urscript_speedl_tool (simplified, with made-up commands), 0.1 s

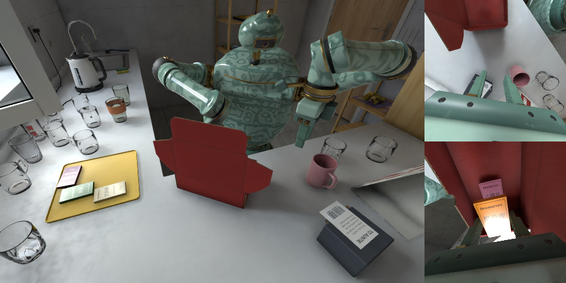R -34 469 518, -20 98 8, -33 1 -94, 57. L 240 323 429, 1 100 0, 64 -1 77, 38. Base. Camera 1369, 0 61 79, 100 1 0

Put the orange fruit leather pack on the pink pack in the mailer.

right: speedl(in_tool([0.051, -0.003, 0.189, 0.00, 0.00, 0.00]), a=5)
right: rq_move(146)
left: speedl(in_tool([0.000, 0.000, 0.000, 0.00, 0.00, 0.00]), a=5)
left: rq_move(167)
set_base([0.000, 0.000, 0.00])
